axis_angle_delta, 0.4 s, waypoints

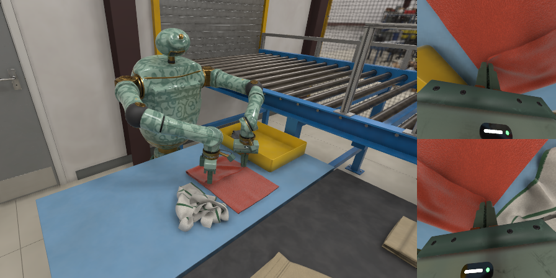R 565 -108 33, -1 -1 -100, 74 -67 0, 3. L 564 100 36, -1 0 -100, -66 -75 1, 2. Base. Camera 1189 -631 655, -69 56 -46, 62 78 3

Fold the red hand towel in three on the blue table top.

right position: 1.5 -0.7 -0.6; rotation: 0.18 -0.83 0.53 0.6; gripper: 3.7
left position: 1.5 0.8 -0.6; rotation: 0.14 -0.73 -0.67 0.7; gripper: 3.7
base: 0.0 0.0 0.0
